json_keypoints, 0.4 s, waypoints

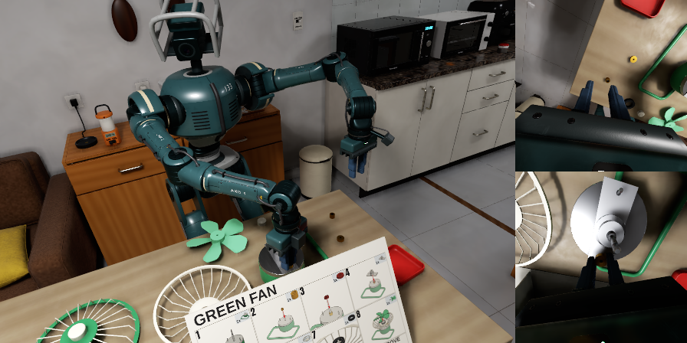R 627 -104 99, 0 0 -100, -24 97 0, 20. L 548 238 196, 0 0 -100, 1 -100 0, 29. Base. Camera 1121 -482 759, -72 45 -52, 57 81 -9
{"right": {"points": [626.0, -104.2, 219.2, 631.3, -124.0, 99.3, 621.8, -84.9, 99.2]}, "left": {"points": [548.6, 237.3, 316.3, 548.6, 213.4, 196.3, 548.2, 261.9, 196.4]}, "base": [0.0, 0.0, 0.000]}

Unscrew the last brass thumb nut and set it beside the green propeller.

{"right": {"points": [619.2, -101.6, 289.1, 620.7, -111.9, 169.2, 617.9, -91.7, 169.1]}, "left": {"points": [548.9, 237.3, 315.8, 548.9, 213.3, 195.7, 548.5, 261.8, 195.9]}, "base": [-0.1, 0.0, 0.000]}
